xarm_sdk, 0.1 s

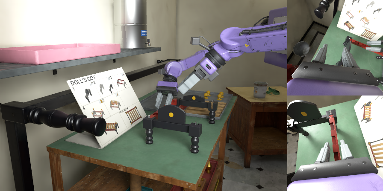R 616 5 881, 25 66 -71, 93 -36 -1, 36. L 542 259 1026, 70 -10 -71, -14 -99 0, 50. Base. Camera 605 1081 1204, 9 -97 -25, -100 -9 -1
right.set_servo_cartesian([615.9, 5.1, 881.0, -179.2, -44.6, 68.5])
right.set_gripper_position(323)
left.set_servo_cartesian([541.8, 259.0, 1025.8, 179.9, -44.9, -7.7])
left.set_gripper_position(448)
base.move(0.0, 0.0, 0.0)

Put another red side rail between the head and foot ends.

right.set_servo_cartesian([613.0, -7.1, 911.6, -179.3, -44.6, 63.8])
left.set_servo_cartesian([541.6, 258.7, 1026.1, 180.0, -44.9, -7.8])
